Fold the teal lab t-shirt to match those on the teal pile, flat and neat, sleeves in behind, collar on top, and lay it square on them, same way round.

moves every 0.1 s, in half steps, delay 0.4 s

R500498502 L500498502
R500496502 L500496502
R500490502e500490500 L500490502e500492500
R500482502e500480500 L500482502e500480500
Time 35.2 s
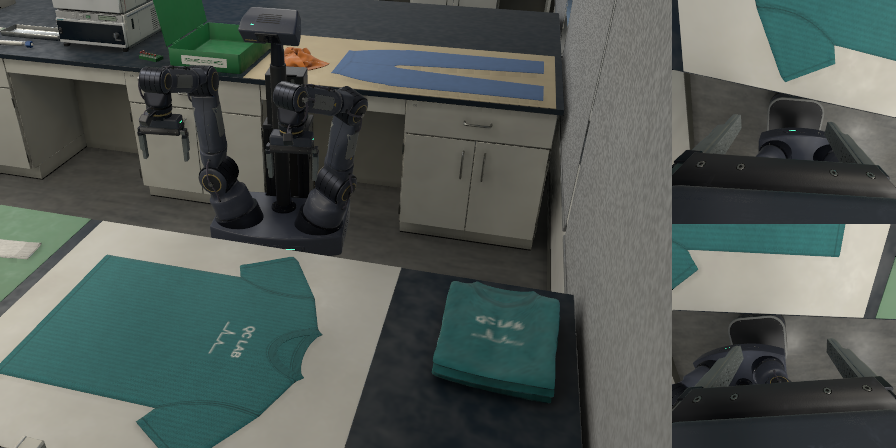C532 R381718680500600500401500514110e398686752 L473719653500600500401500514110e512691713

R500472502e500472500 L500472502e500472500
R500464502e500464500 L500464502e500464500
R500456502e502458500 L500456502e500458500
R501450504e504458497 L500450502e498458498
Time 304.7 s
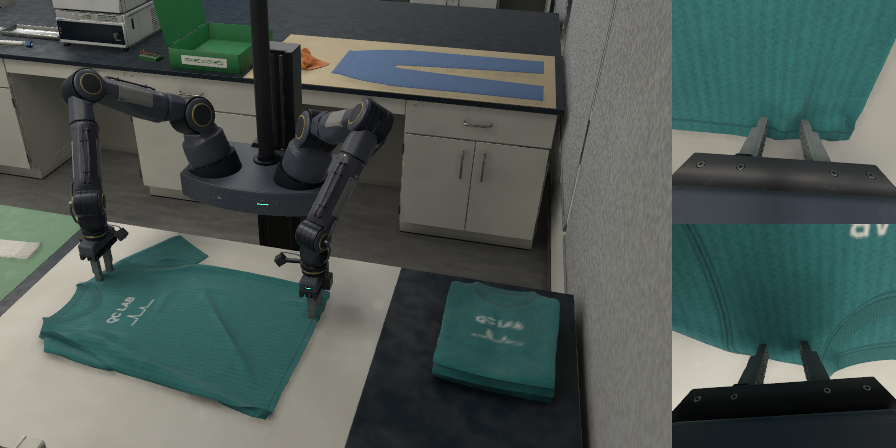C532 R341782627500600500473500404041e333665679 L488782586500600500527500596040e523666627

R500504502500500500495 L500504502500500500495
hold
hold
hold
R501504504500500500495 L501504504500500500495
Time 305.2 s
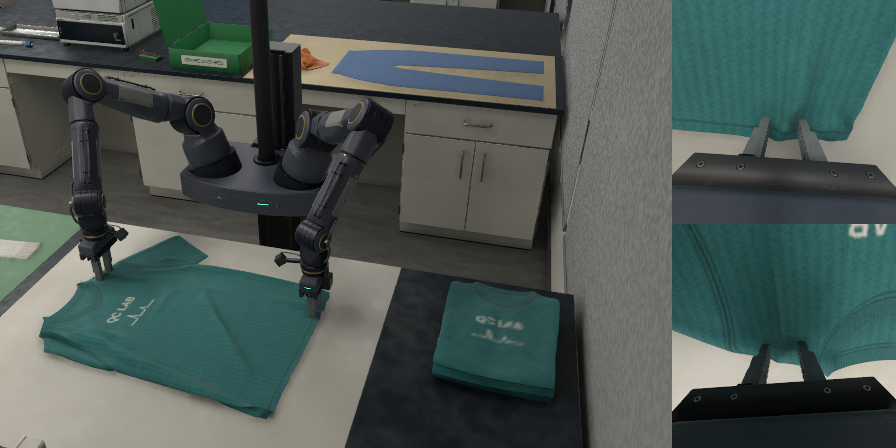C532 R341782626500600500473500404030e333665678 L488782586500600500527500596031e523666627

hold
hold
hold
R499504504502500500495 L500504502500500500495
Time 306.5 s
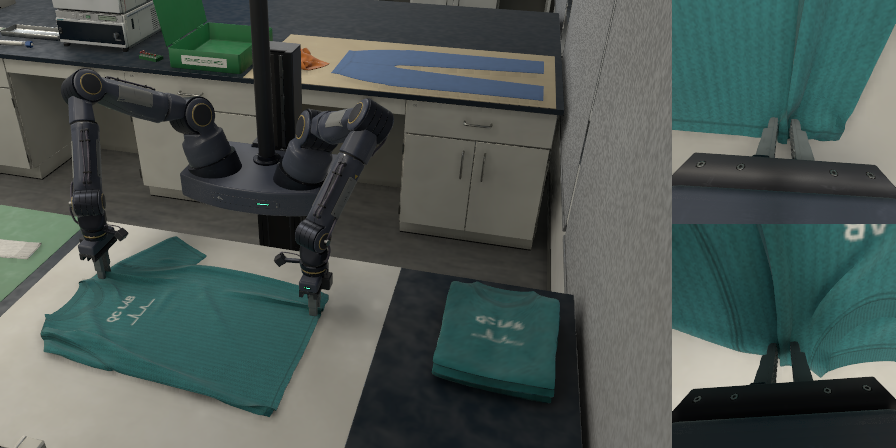C532 R341782626500600500473500404016e333665679 L488782586500600499527500596015e523666627

R501504504500500500492 L500506502500500500492
R501504504500500500492 L500506502500500500492
R501504504502500500492 L503504504500500500492
hold
L500506502500500500495
hold
R500504502500500500495
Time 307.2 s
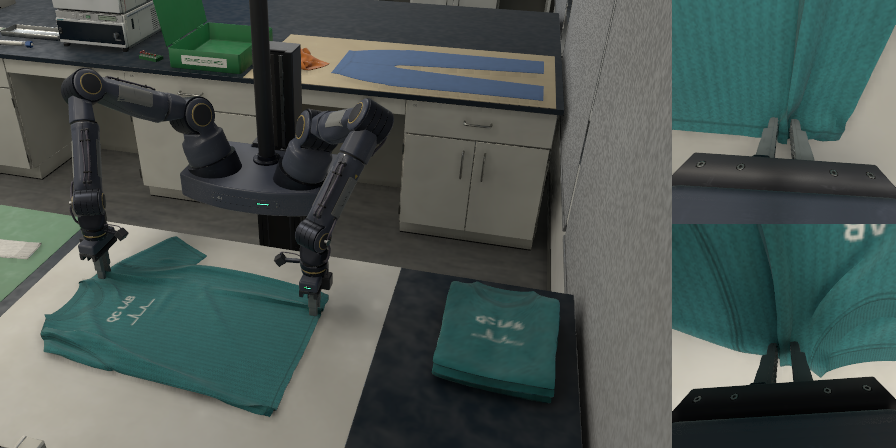C532 R341782627500600499473499404015e333665679 L488782586500600499526501596009e523666627

hold
hold
hold
hold
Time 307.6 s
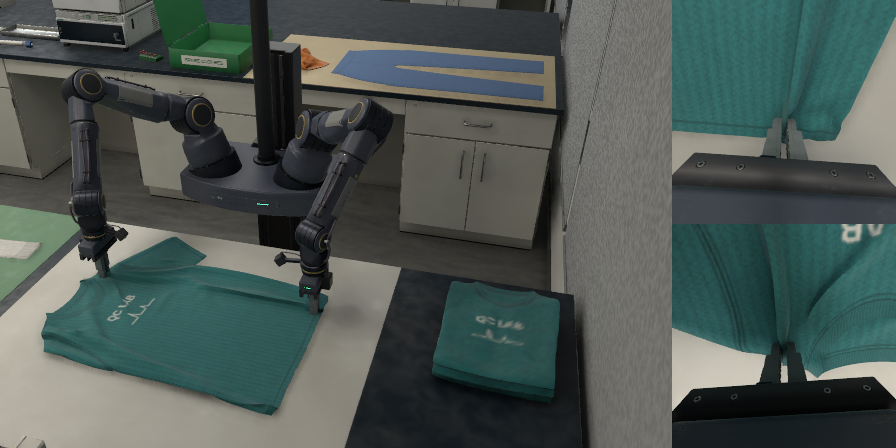C532 R341782627500600500473500404004e333665678 L488782586500600499526501596004e523666627

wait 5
R498492502 L502492502
R498478502498500502500 L502478500500502502500
R498466502 L504468499
R500462500496500501500 L502464500498500500500
R498462498 L501462496496500501500
R498460498496500501500 L499460494496500501500
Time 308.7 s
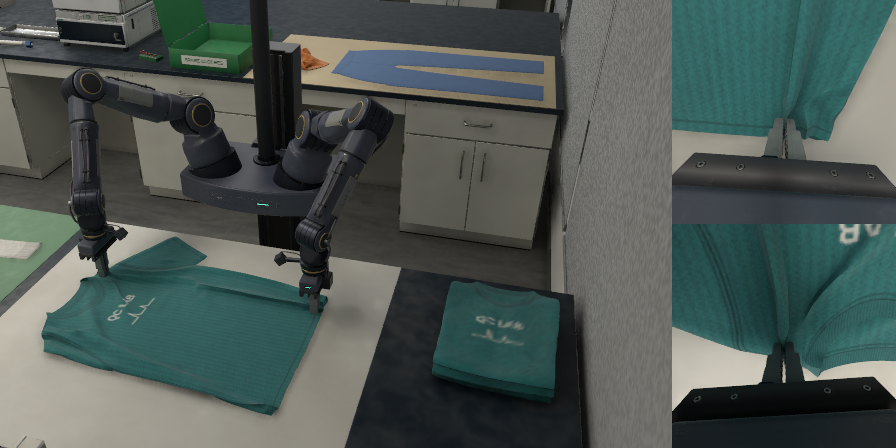C532 R340781627500600500473500404004e333665679 L488781586500600499527501596003e523666627

R497458496494500501500 L500458492494500501500
R499454494492500502500 L498454492494500501500
R498450492493500504500 L498450490493500504500
R495444487491500504500 L495444487489500504500
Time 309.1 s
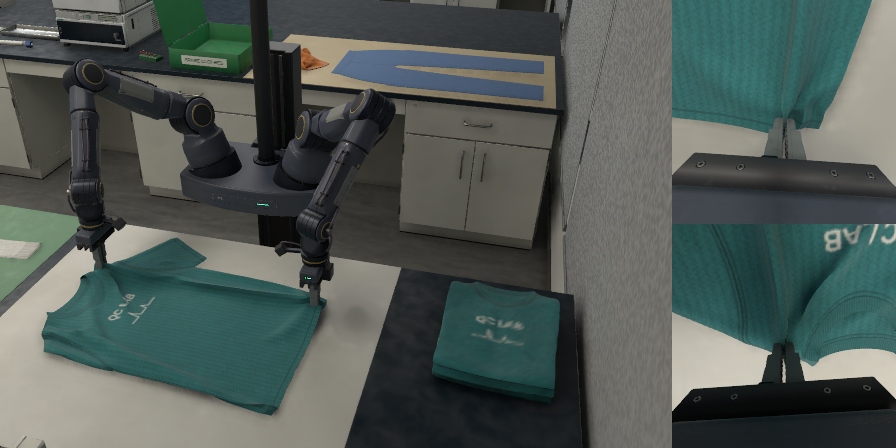C532 R340773626499600498473498404004e334659682 L489773585499600498527503596003e524661631

R494442483486500503500 L494442483486500503500
R494438481484500503500 L494438479484500503500
R493436477483500506500 L494436479483500506500
R492430473481500506500 L495430475481500506500
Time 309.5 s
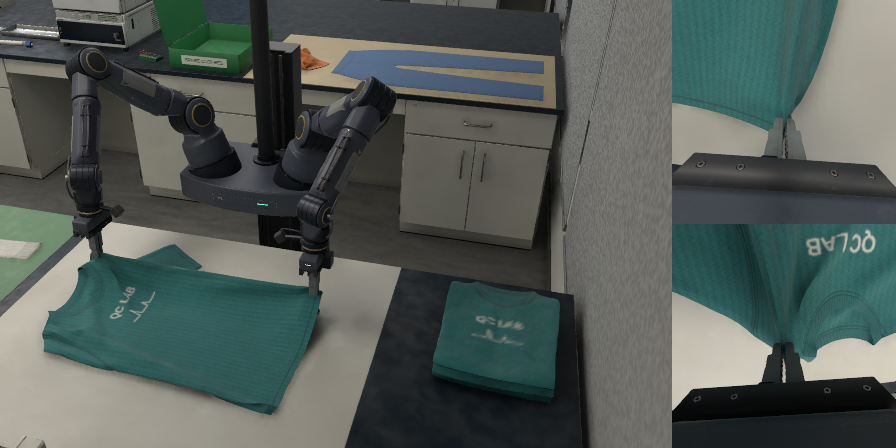C532 R339762624497600491473491404004e336651688 L488762582497600491527509596003e525654637

R492426469481500506500 L494426471481500506500
R492426469480500504500 L492426469481500506500
R490422463478500504500 L488422464478500504500
R488418460477500507500 L490418459476500505500
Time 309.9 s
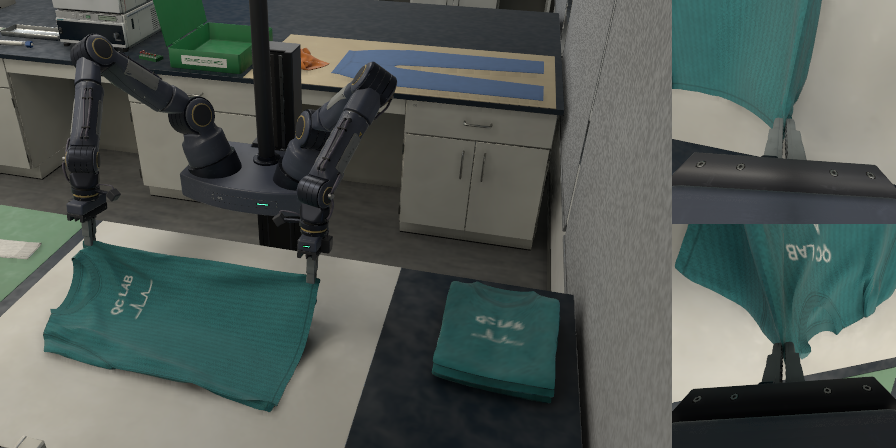C532 R338748618493598479474478406004e340644695 L487748577494598479526522594003e526646644

R487418456477500507500 L489416455477500507500e504486522
R486416452475500507500 L488416451475500507500
R488416449475500507500 L488416449475500507500
R485412446475500507500 L485412446475500507500
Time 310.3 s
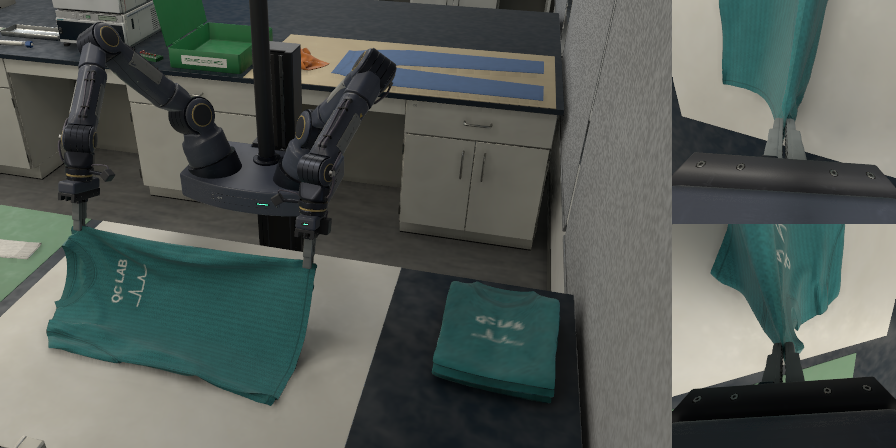C532 R336733612490594466475465410004e342640699 L484733570491594466525535590003e525642649

R485416448475500507500 L485416446475500507500
R485416446475500507500 L483416446475500505500
R485418446476500505500e496504493 L485418448476500505500
R485418446478500504500e494508489 L485418448479500506500
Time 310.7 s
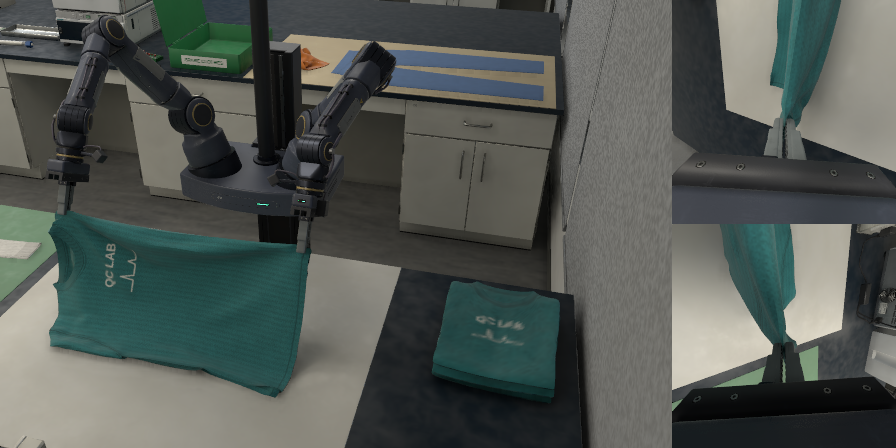C532 R332713599485585449477447418004e345636703 L481713558485585449523553582003e525639653

R486422450479500506500 L487424448479500506500
R487422448479500506500 L487422448479500506500
R488428449481500506500 L488426449480500504500
R486430454483500506500 L486430452482500504500
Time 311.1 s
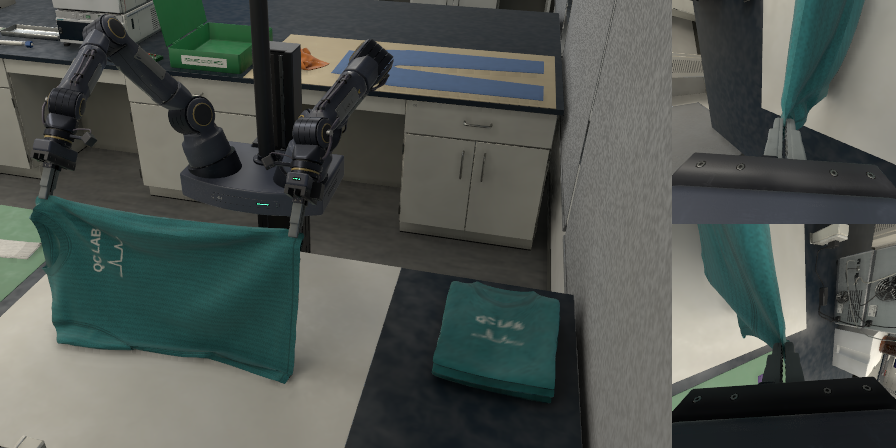C532 R329696587482574436480433428004e345636702 L478696546482575436520567572003e523638653

R486434454483500506500 L486434454483500506500
R487438456484500503500 L489438457485500505500
R487440458484500503500 L489442457484500503500
R488446462486500503500 L490446461486500503500
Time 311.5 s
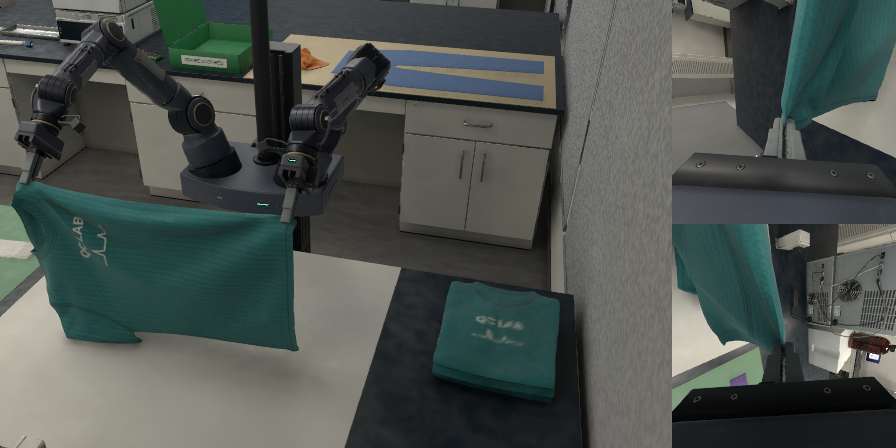C532 R326680576479564426483423438003e346638698 L475680534479565427518576562003e521640648

R490448463487500505500 L490448463486500503500
R491452467489502504500 L491452465489500504500
R492456469491502504500 L492456469489500504500
R492460471490500502500 L492458471490500502500
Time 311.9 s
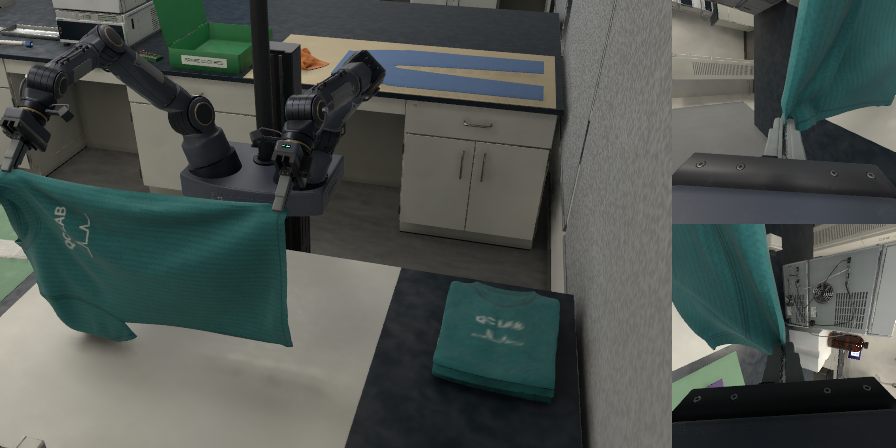C532 R323668566478556420485417446003e346641691 L472668525477556421516583554003e517643643

R492462473490500502500 L492462473490500502500
R491466475490500502500 L493466475490498502500
R493468477492500502500 L493468477492498502500
R494470479492500502500 L496470478492500502500
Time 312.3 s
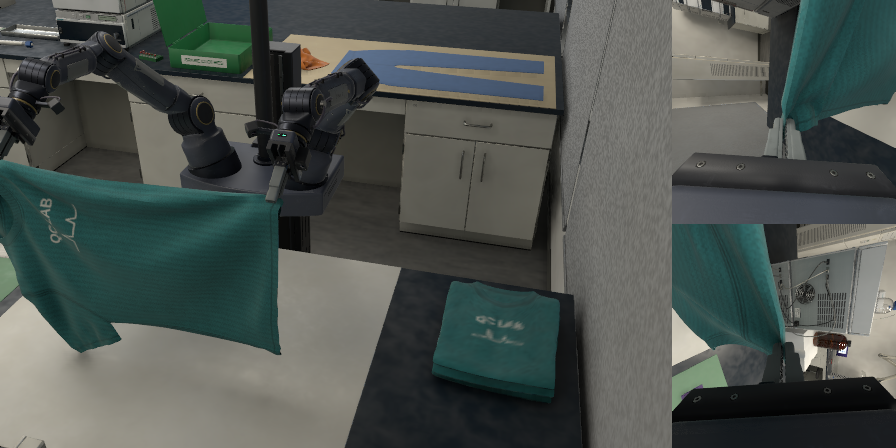C532 R322660560476551417487414451003e347643686 L470660518476550417514586549003e514645639

R496472480493500504500 L496472480492500502500
R496474482 L496474482494500501500
R496482491496502501500 L496482491496500501500
hold
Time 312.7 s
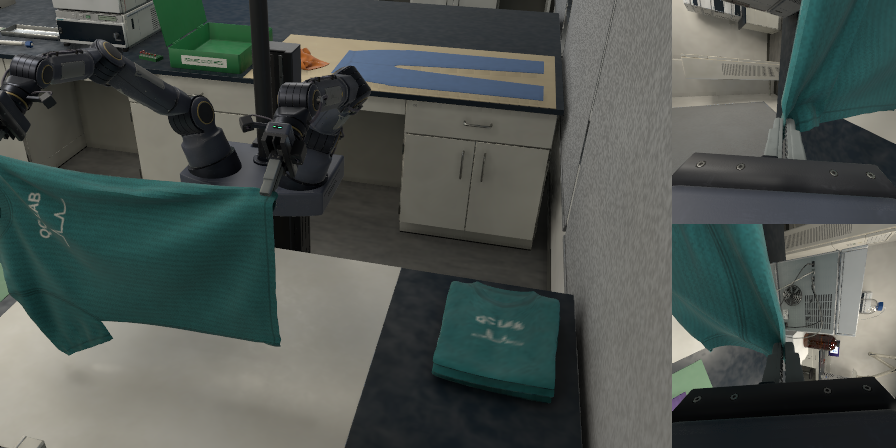C532 R319653553476545414488411457003e348647678 L468653512476545414513589543003e508649633

hold
hold
hold
hold
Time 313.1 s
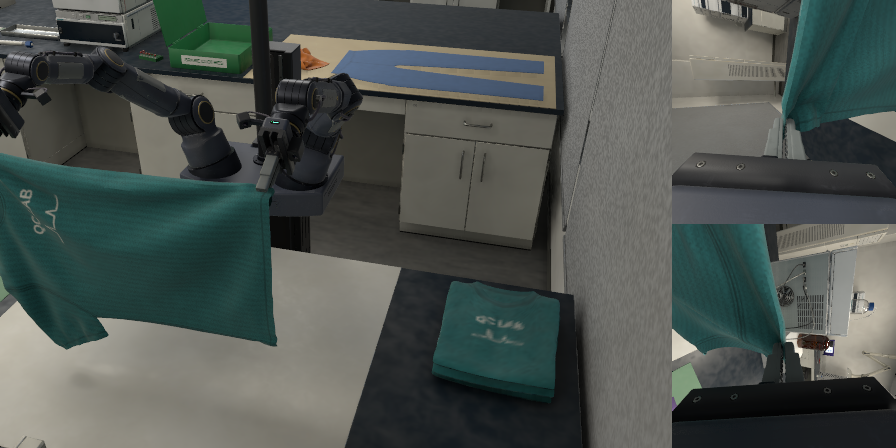C532 R319649550475543413488410459003e350649674 L467649509475543413512590541003e504651631

hold
hold
hold
hold
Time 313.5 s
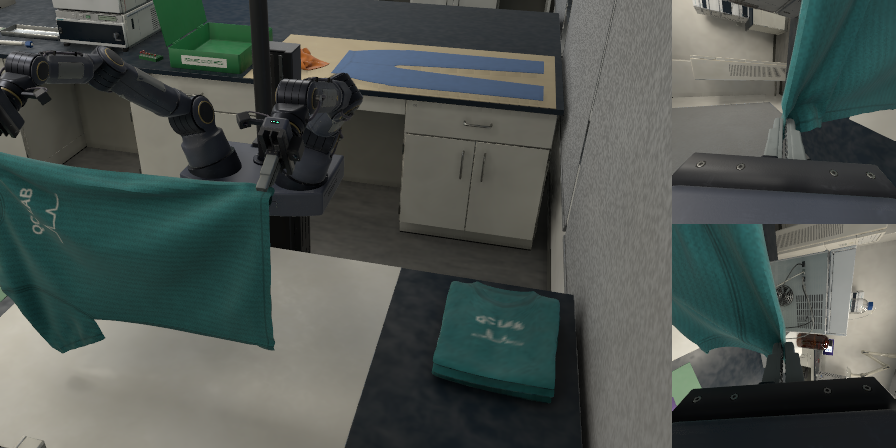C532 R319649551475543413488410459003e350649675 L467649509475543413512590541003e504651631

hold
hold
hold
hold
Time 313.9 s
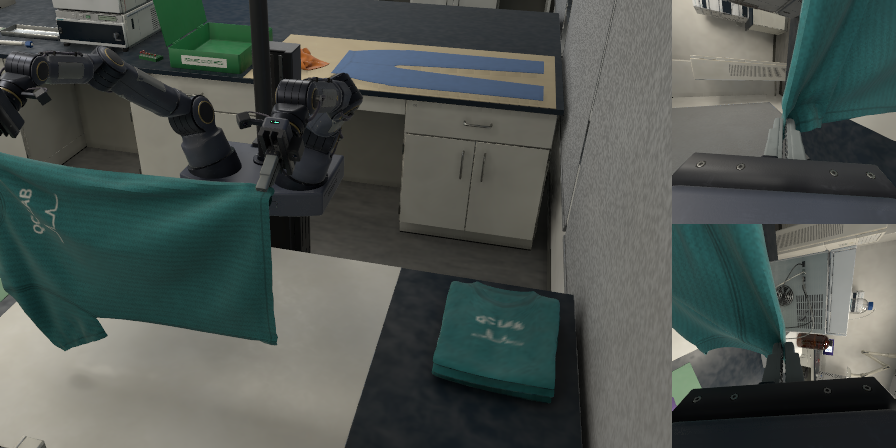C532 R319649551475543413488410459003e350649675 L467649509475543413512590541003e504651631

hold
hold
hold
hold
